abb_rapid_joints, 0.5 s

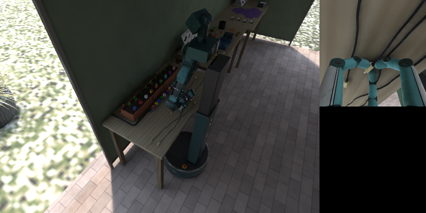R joints 99 -40 124 40 -92 87, 144 -47 821, 1 10 -99, -100 10 -1, 16, tips 0 -17 137, 13 7 136, -15 8 136. Torso joints 762. Base. Camera -360 1073 2154, 38 -57 -73, -84 -55 -1
MoveAbsJ [99.0,-40.0,123.8,39.9,-91.9,87.1], vmax, fine, tool0;
g_MoveTo 15.9;
Set_thumb [0.0,-17.5,136.5];
Set_index [12.6,7.3,136.0];
Set_middle [-14.6,8.4,135.7];
Set_torso [762.3];
Set_base [0.0,0.0,0.0];

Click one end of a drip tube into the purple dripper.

MoveAbsJ [99.4,-41.0,129.4,40.1,-95.8,89.8], vmax, fine, tool0;
g_MoveTo 0.0;
Set_thumb [0.0,-10.8,132.8];
Set_index [7.6,4.2,132.0];
Set_middle [-7.4,4.2,132.0];
Set_base [-0.1,0.0,0.0];
